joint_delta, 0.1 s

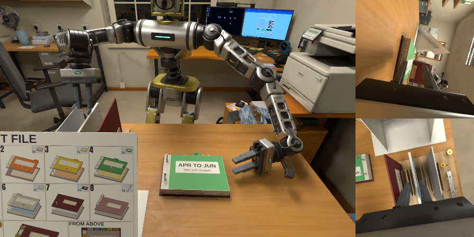R joints 86 33 -77 91 -105 84 36, 551 -117 1006, 34 12 -93, 35 -94 0, 24. L joints 44 57 -70 39 0 75 -32, 519 411 858, 58 -80 -15, 5 -15 99, 38. Torso joints 404. Base. Camera 995 362 1327, -80 -26 -55, -31 95 1

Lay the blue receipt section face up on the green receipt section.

R482503492504485483503500 L500500500499500500500500
